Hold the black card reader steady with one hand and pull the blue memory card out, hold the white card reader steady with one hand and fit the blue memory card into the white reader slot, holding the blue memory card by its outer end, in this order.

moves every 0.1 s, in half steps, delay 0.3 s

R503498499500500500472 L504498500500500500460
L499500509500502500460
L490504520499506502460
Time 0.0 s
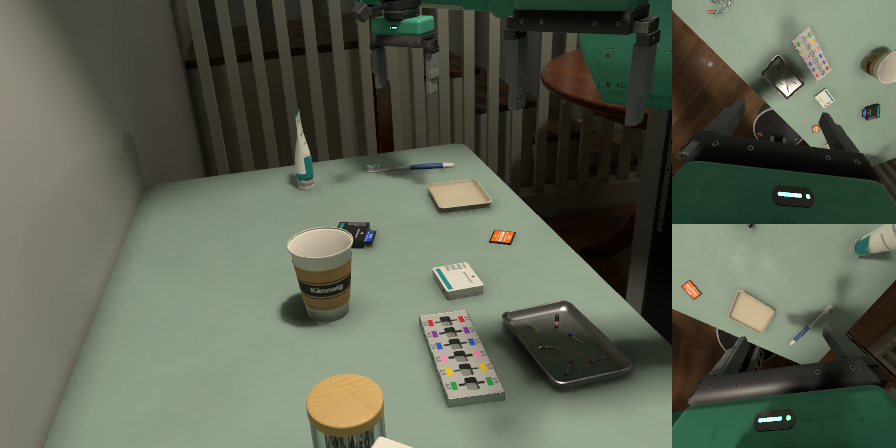C526 R528579537500600500427500568110e523538628 L557555401500600500427500568110e650514402

L479512539498512503472
L469518556495516504500
R499500495501504498500 L458526573494522506500
R489504484504510498500 L452530588493526508500e454508526
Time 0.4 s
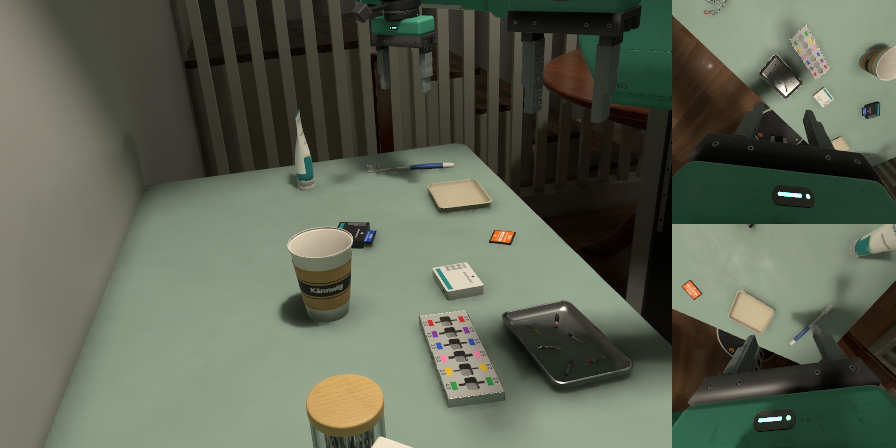C526 R528579537501600500427500568082e523538628 L554556405499600500430500572050e648514402

R477512468506518494500 L446534593495528509500e451508531
R467518450508526491500 L446536593495528509500e449512534
R458526435511536486500 L446540593497530510500e446520535
R449534422512544484500 L447540592497530510500
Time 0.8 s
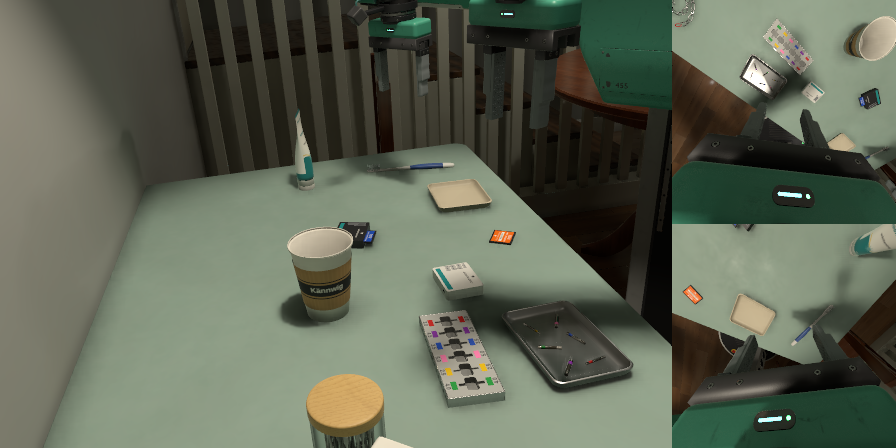C526 R525580533503600503432500573082e520536624 L544562422494600496444500583050e639516407

R445538418511546481500 L447542592497528510500
R446544416510548480500 L448546595497528510500
R446548416506548478500e471496408 L449550593497528510500e447530545
R448554420503548479500 L450552591497528512500e449530546
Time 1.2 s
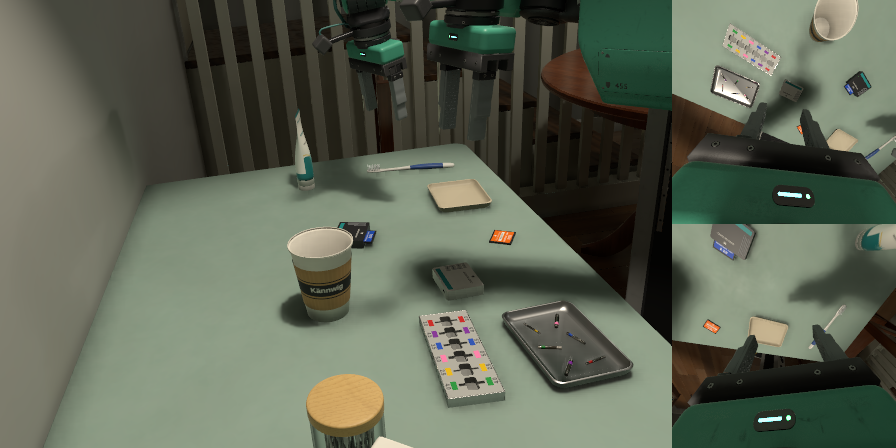C526 R515587518517598509456500590082e512531606 L532571441487599495462500593050e628520415

R452558424502546480500 L450556587497530512500e450536547
R458566430501546479500 L451560585498530511500e451542550
R465568442500542481500 L454568580498528511500e454550549
R475568457498536485500 L458574577500528512500e461554544
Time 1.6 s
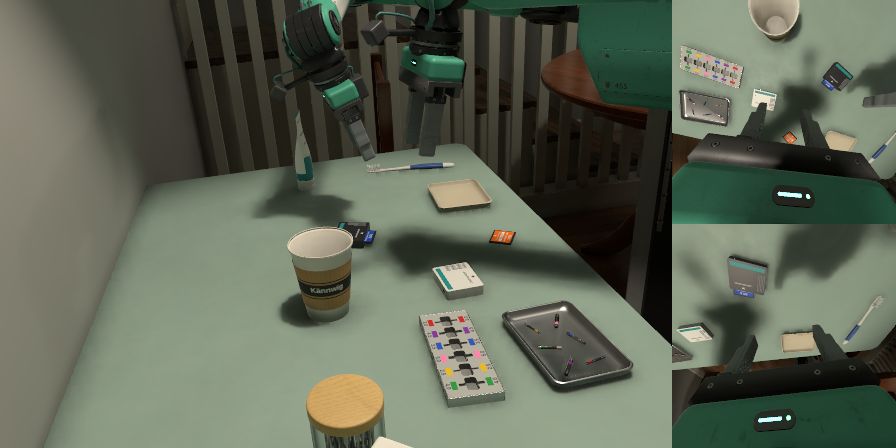C526 R503599501535594505488500599082e506532588 L521583460479598496482500598050e618526424

R485560470497530486500 L462578571501528510500e467560543
R493550481496524491500 L467582562501528510500e471562541
R496538491497516493500 L475582548501524510500e479560531
R500526496 L485578533501522510500
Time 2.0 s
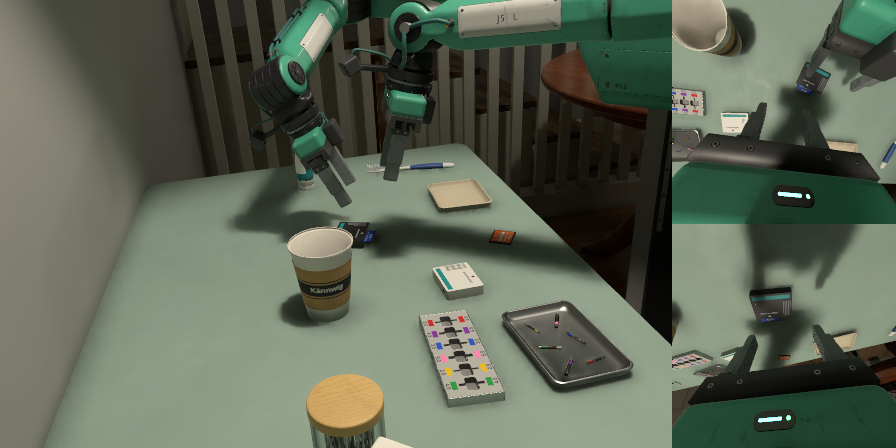C526 R497613491547588494515499599082e505539579 L511598477472596501503500600050e610536434

R504514498 L490566520500516507500
L496554511500512504500
L499540506501508503500
L503528502
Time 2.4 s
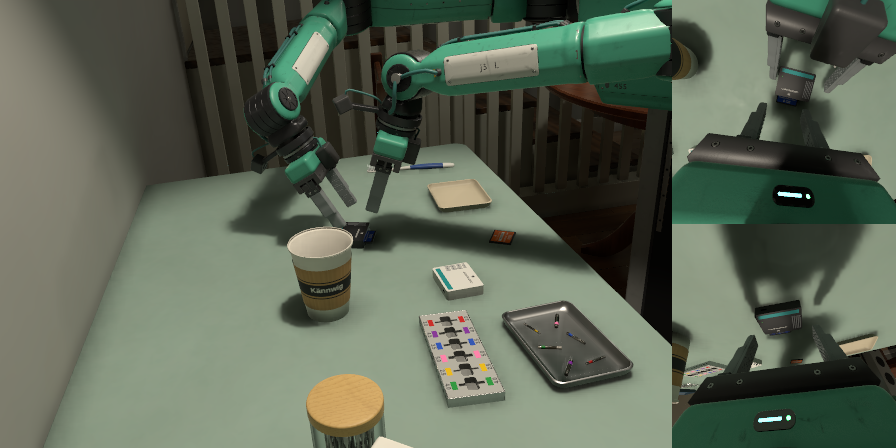C526 R497619490549586489522500598082e504543578 L507615484467594506519500598050e607547438

L503516499
hold
hold
hold
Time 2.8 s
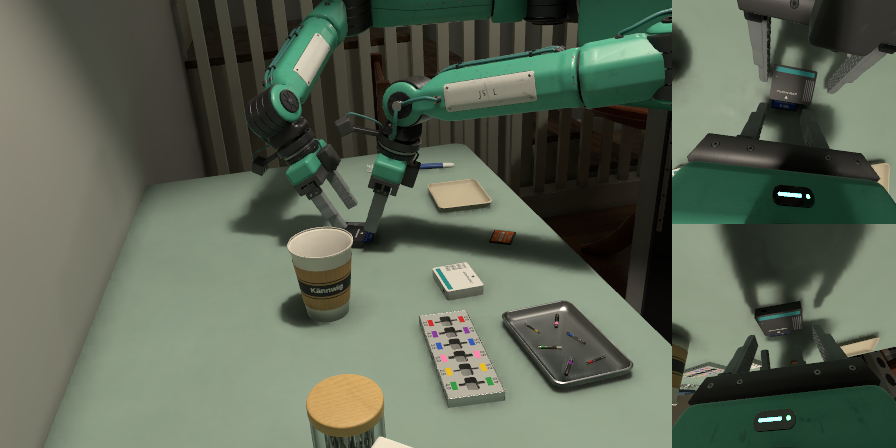C526 R497619490549587489522500598082e504543578 L506622485467594508522500598050e607552439

hold
hold
hold
R504496500 L504496500
L507496500
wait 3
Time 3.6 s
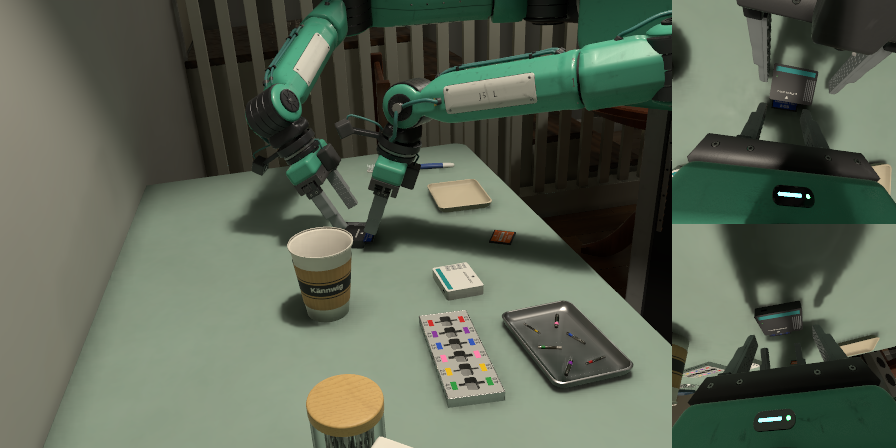C526 R497619490549587489522500598082e504543578 L507621485467594507522500598050e607552439

R503502499 L501502503
R501510498 L501508503
R502522497 L501518503
R500528496 L500524500e494514513
R501528498 L502524501
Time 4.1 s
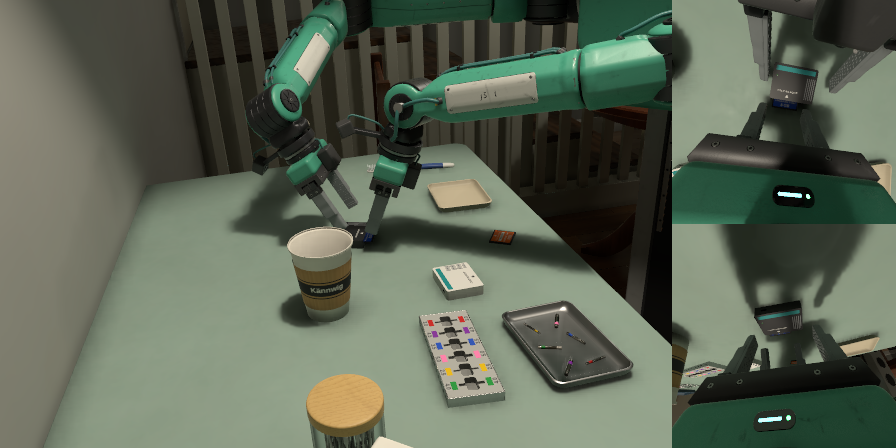C526 R497620490549587489522500598082e504543578 L507622485467594507522500598050e607553439

R502522501 L502516501
R502514501 L503512502
R503508499 L502506501
hold
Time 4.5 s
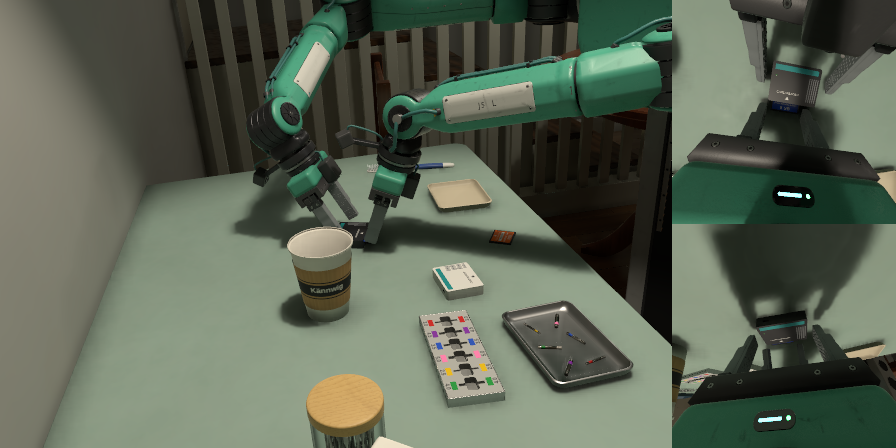C526 R497626489549586489522500598082e504546576 L506627486467594507522500598050e606555440

hold
L504498500
R502498501500500500493
hold
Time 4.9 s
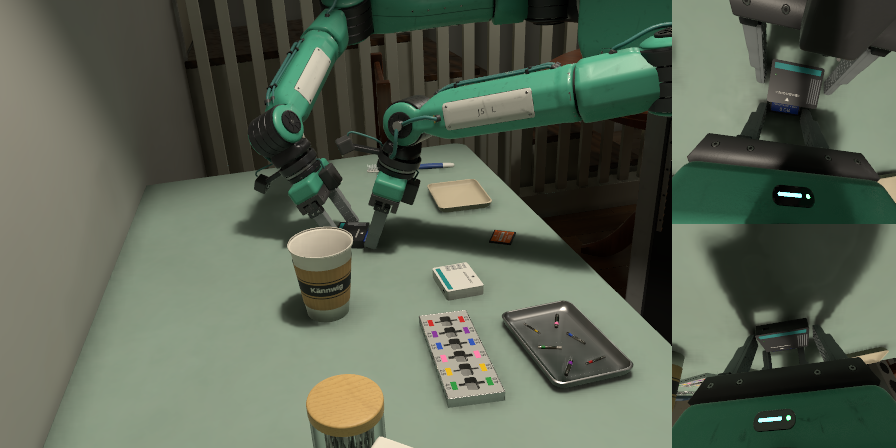C526 R497628489549587489522500598082e504547575 L506629486467594507522500598050e606556441

hold
hold
R503496499500500500483
hold
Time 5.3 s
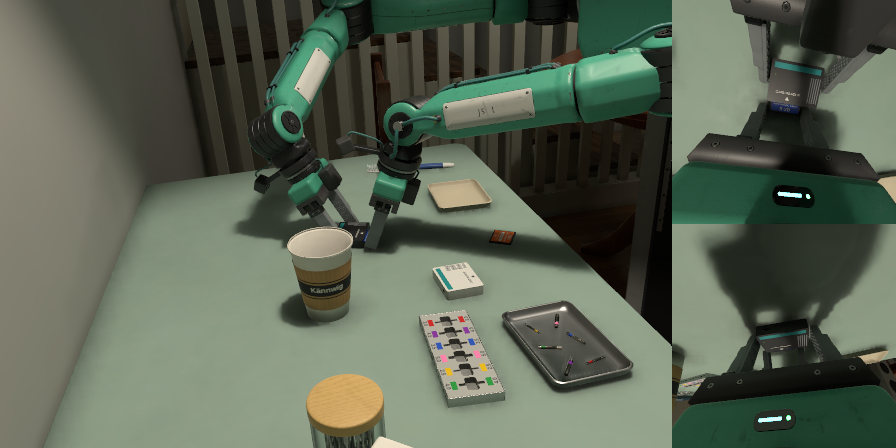C526 R497628489549586489522500598075e504547575 L506629486467594507522500598050e606556441

hold
hold
L503498499501500498480
hold
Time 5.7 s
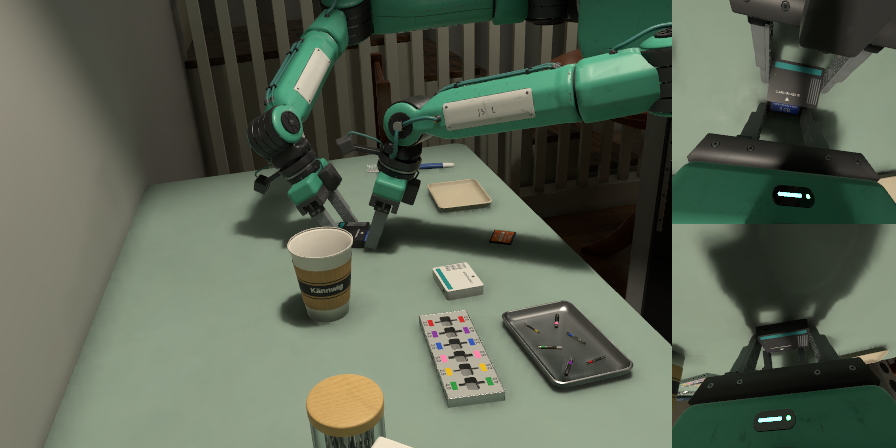C526 R497628489549586489522500598070e504547575 L506629486467594507522500598050e606556441

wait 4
R503498502 L504496500
R503500502
L508498498
R502500501 L511498497
L514496497
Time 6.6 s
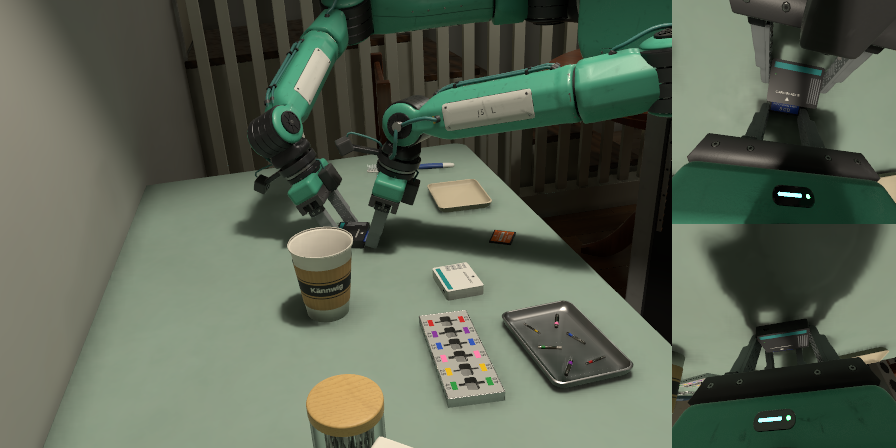C526 R497628489549586489522500598070e504547575 L506629486467594508522499598042e606556441

L516496496500500500500
L518496497
L521496496
L521496496
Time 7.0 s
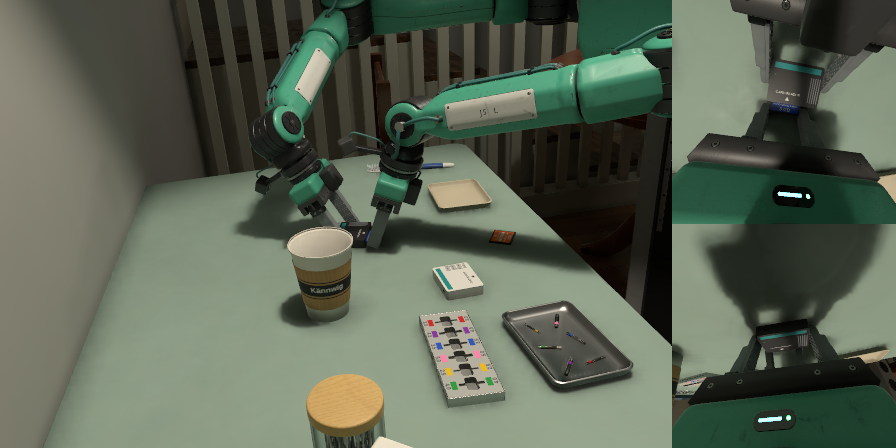C526 R498628489550586489521500598070e504547575 L507629485467594508522500598042e607556439

L519496495
L519496495
L518494497
L514492499
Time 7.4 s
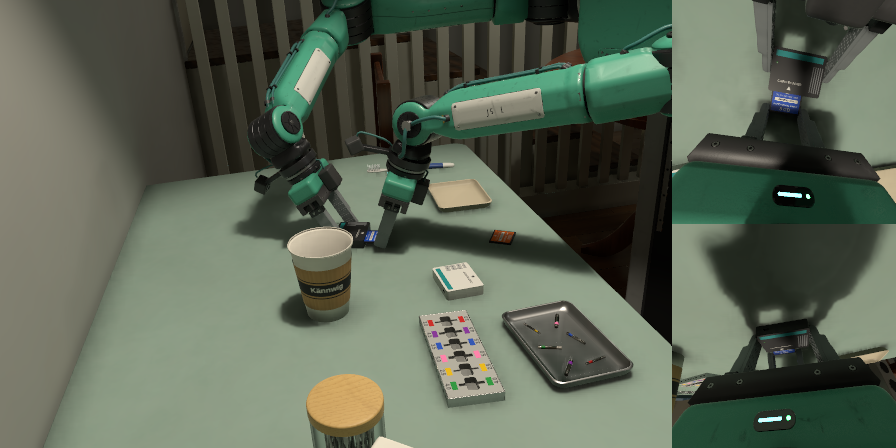C526 R497628489549586489522500598070e504547575 L511629485467594508522500598042e609555436

L508486498
L504486500
L502486501
hold
